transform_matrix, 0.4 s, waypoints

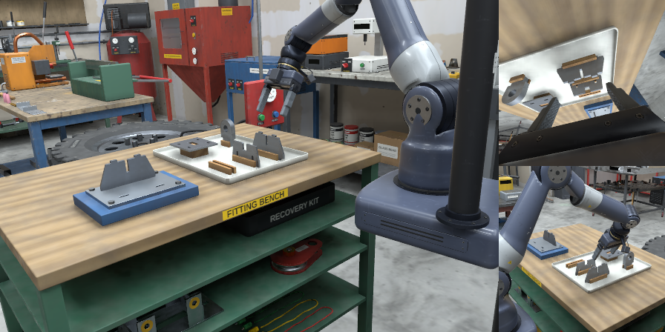R 552 -26 140, 6 52 -85, -99 11 -1, 92. Base. Camera -311 961 393, 67 -68 -31, -72 -69 -5
matrix: -0.091 -0.994 0.062 0.552 -0.849 0.110 0.517 -0.026 -0.521 -0.006 -0.854 0.140; gripper: 0.092
base: 0.000 0.000 0.000

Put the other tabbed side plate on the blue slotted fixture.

matrix: -0.100 -0.993 0.064 0.549 -0.843 0.119 0.524 0.002 -0.528 -0.002 -0.849 0.088
